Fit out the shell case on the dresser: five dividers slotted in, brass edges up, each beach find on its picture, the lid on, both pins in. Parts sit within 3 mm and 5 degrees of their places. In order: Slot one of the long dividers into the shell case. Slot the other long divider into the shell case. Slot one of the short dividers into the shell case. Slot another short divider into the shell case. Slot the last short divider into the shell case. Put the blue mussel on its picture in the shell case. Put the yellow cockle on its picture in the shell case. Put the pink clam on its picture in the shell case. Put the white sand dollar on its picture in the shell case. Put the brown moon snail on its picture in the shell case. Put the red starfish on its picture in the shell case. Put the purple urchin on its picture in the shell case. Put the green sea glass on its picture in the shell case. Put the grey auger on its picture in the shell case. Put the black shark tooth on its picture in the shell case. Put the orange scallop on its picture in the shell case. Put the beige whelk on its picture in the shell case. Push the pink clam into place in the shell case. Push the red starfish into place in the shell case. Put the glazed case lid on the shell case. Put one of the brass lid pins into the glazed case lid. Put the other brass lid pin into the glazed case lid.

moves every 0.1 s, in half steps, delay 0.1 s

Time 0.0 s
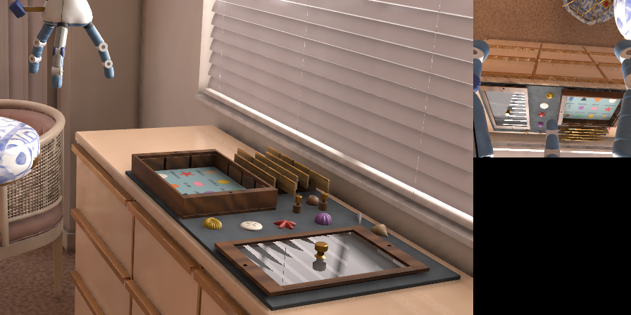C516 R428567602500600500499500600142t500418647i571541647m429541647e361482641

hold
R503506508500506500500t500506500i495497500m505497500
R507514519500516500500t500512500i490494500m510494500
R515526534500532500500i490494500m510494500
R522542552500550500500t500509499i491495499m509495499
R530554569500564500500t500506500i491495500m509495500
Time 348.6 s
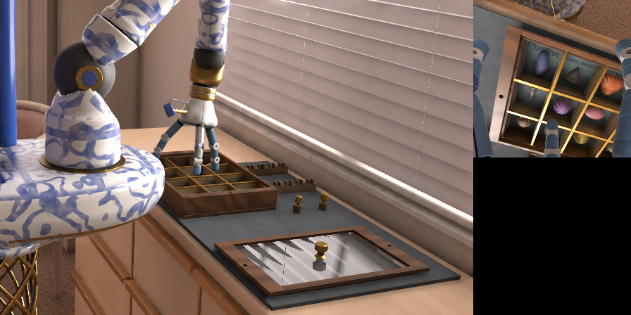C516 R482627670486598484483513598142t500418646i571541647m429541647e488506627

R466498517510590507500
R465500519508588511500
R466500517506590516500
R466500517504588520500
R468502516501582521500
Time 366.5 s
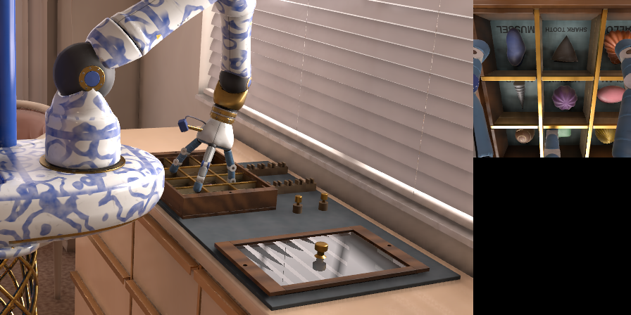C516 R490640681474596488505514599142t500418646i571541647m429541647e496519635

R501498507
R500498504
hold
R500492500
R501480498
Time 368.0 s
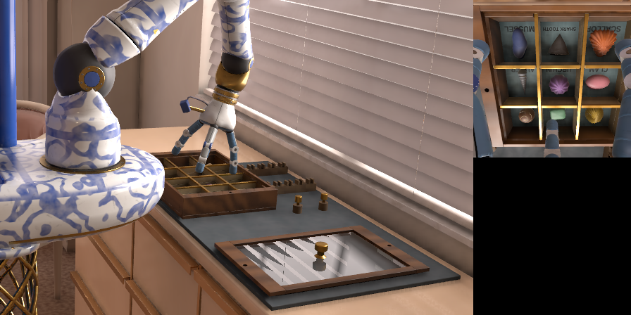C516 R490629682474596488505514599142t500418646i571541647m429541647e492513633

R491506520495500511500
R489520519495500511500
R492534512
R496542503499500502500
R501536498
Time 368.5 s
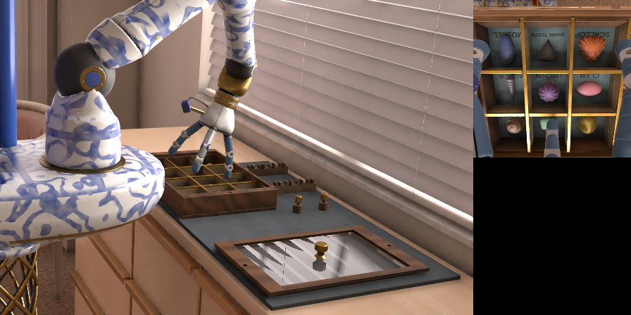C516 R488632686466593484504518598142t500418646i571541647m429541647e496520637

R501526498
R503512504
R505502509
hold
hold
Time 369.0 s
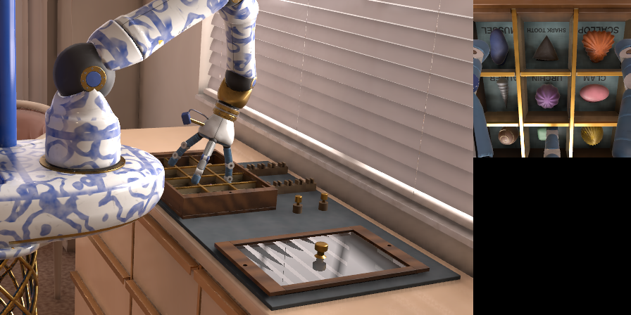C516 R488638687466593484503518598142t500418646i571541647m429541647e497524640

R500490500
R499480497
R499466497
R500456500
R501456503
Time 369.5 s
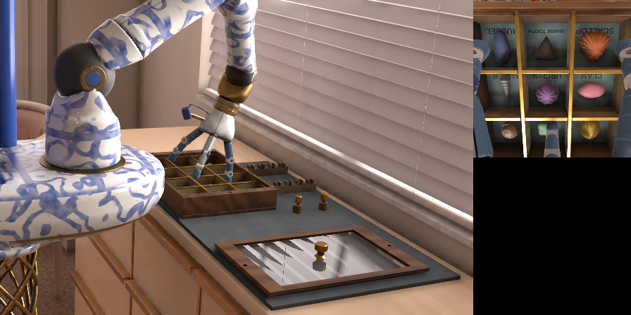C516 R488634687466593484504518598142t500418646i571541647m429541647e496521638

R501466503
R502482501
hold
hold
hold
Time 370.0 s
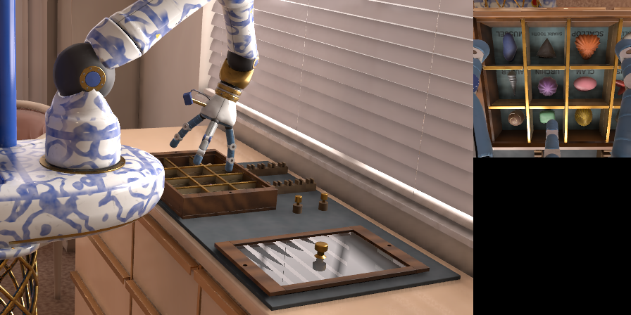C516 R488627687466593484503518598142t500418646i571541647m429541647e494517636

R507500503496514494500
R517500506493532488500
R527498508490554480500
R537498511488572474500
R542498513489582471500
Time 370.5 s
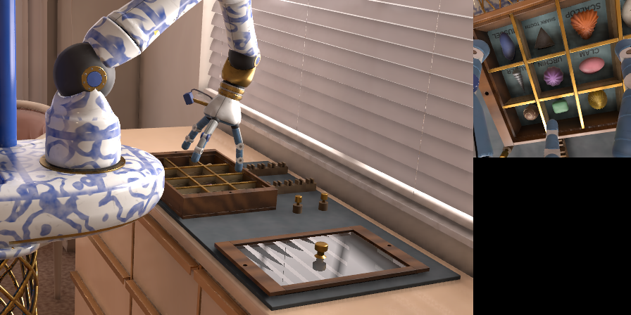C516 R493627689473595487535522591142t500418646i571541647m429541647e492515638

R544498514491586472500
R545498512493588472500
R545498512497588474500e473486516
R544498514501590474500e474488514
R544500514505592476500
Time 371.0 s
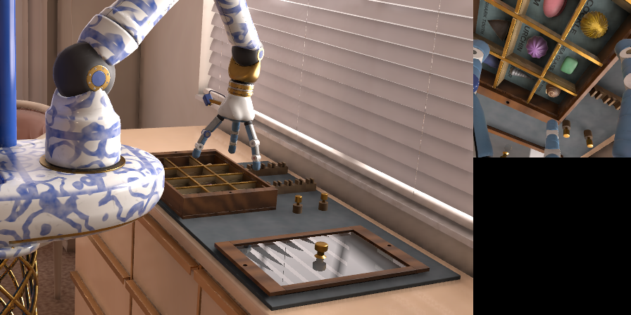C516 R506627693490599496594511532142t500418646i571541647m429541647e483511642

R544500514508592479500
R545498512509590480500
R545498512513590482500
R542498513517590482500
R542500513521590483500
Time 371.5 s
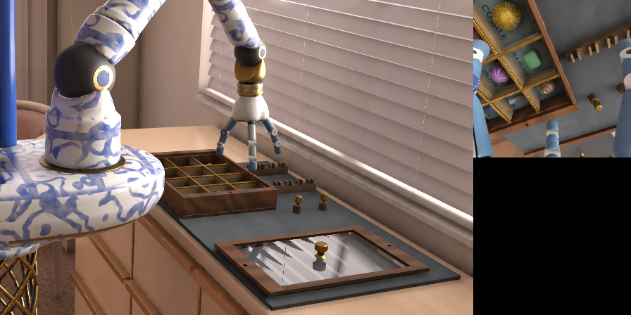C516 R519627697509600505585495448142t500418646i571541647m429541647e476509648

R544500514524590487500
R544500514527588489500
R542502513532586488500
R537508511530576492500
R532516508525560494500
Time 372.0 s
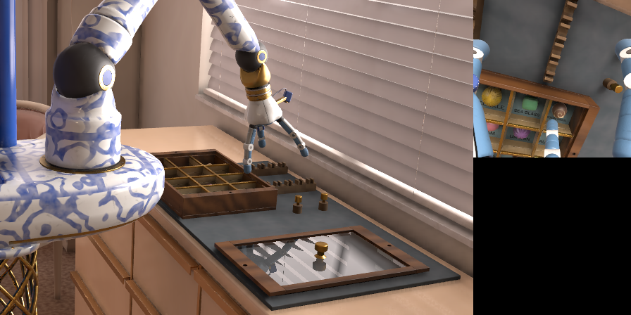C516 R531627702527595514518510402142t500418646i571541647m429541647e469511655

R518536504515534496500
R504554502505512498500
R501550498
R498534499
R495516502
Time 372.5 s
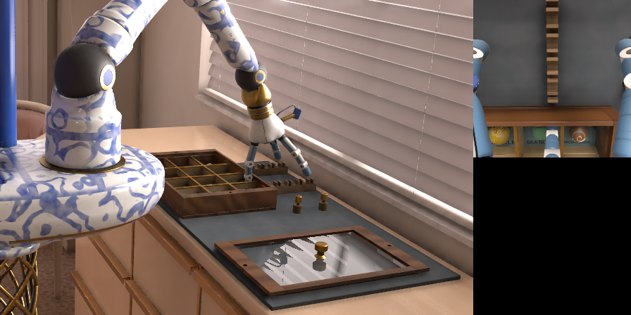C516 R535638702532593516496518402142t500418646i571541647m429541647e470518661

R493506506
R490500507
R491500505
R496500503
R499498502
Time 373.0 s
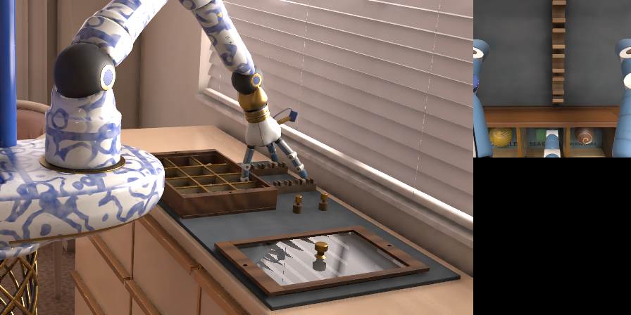C516 R533639704532593516496518402142t500418646i571541647m429541647e469520662

R500490500
R501478498
R501464498
R500452500
R500454500
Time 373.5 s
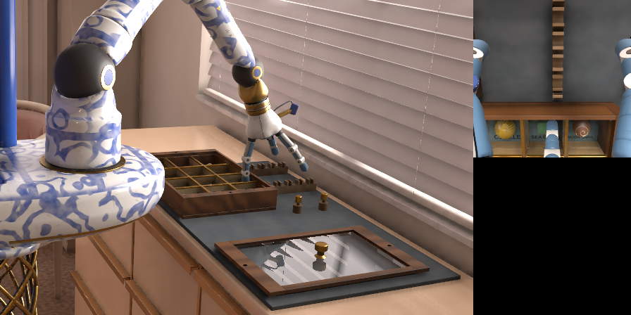C516 R533633704532593516496519402142t500418646i571541647m429541647e468517661

R499466502
R500482500
hold
hold
hold
R493500497493486501500
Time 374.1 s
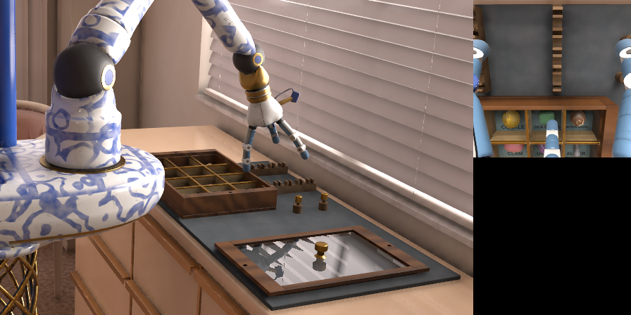C516 R533627704532593516496518402142t500418646i571541647m429541647e465513659

R484498492486468502500
R475498486479446503500e520486476
R466500482472428507500
R463500480472418509500
R459500479473414511500
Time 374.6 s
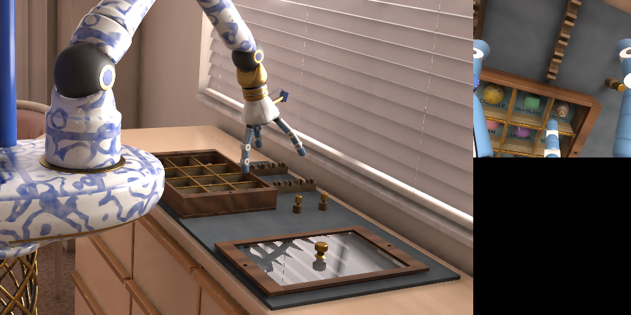C516 R527627701524596513534504406142t500418646i571541647m429541647e468510655

R460500477474412512500
R460500477478410514500
R457500478481410518500
R457500478484412519500
R459500479488410521500
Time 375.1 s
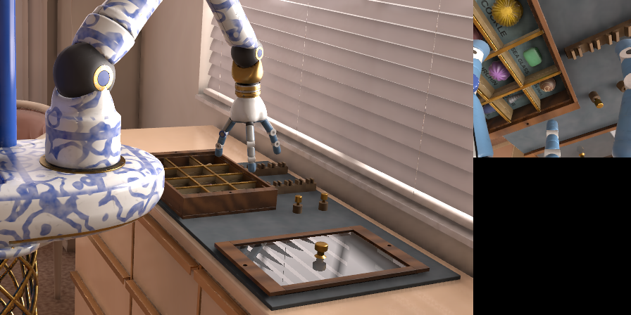C516 R515627695507600503593495464142t500418646i571541647m429541647e475508647

R459500479492410523500
R457500478495410524500
R457502478500410524500
R459502479503412526500
R459502479504414529500
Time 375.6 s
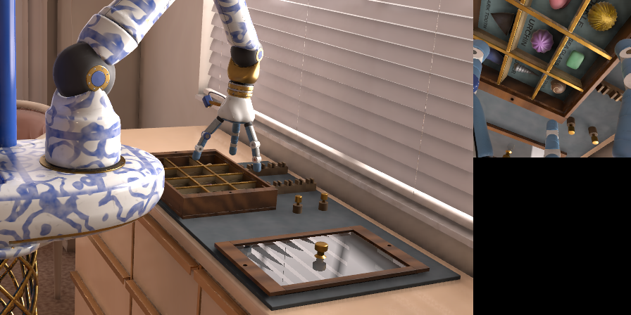C516 R504627688488599495587513547142t500418646i571541647m429541647e483509640

R459500479508412530500
R459502479512414530500e541524473
R463504480513422528500e540526477
R468512483512434526500
R480534491508462517500
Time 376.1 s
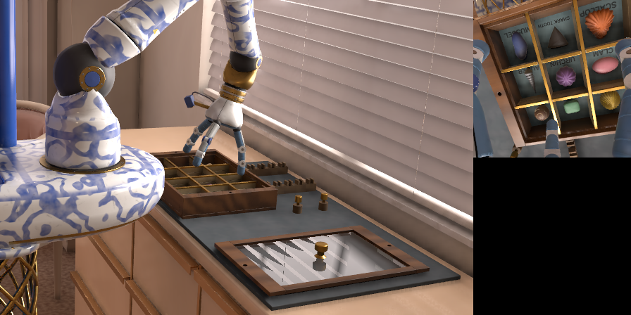C516 R492627682470595486521521596142t500418646i571541647m429541647e493514633

R493552497
R498548499
R500534500
R503518504
R505504509
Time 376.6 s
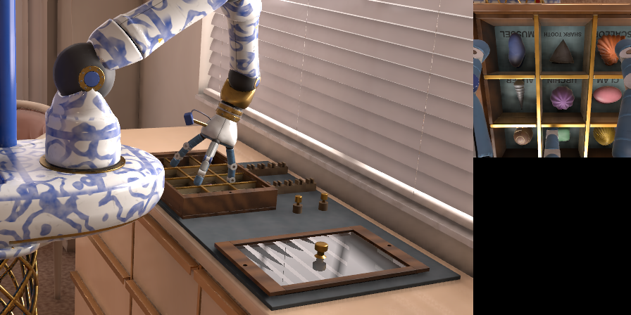C516 R490638681466593484503518598142t500418646i571541647m429541647e499522635

hold
R501498503
R500490500
R499480497
R498466499
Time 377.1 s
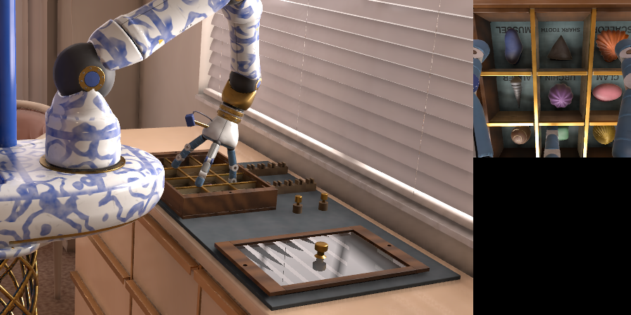C516 R490638682466593484504518598142t500418646i571541647m429541647e499522636

R502456501
R502458501
R502466501
R500482500
R500494500
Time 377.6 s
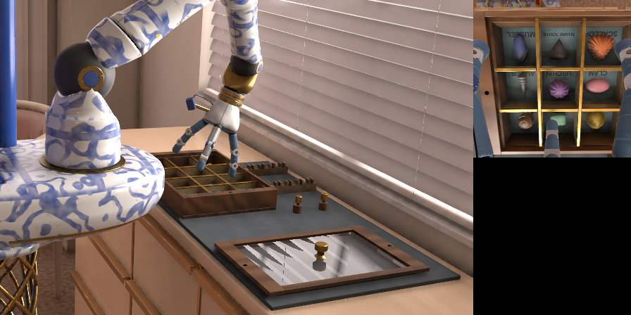C516 R490628682466593484504518598142t500418646i571541647m429541647e496516633

hold
hold
R495500482500492500500
R488500459501482498500
R479498433501472498500
R473496410501464498500
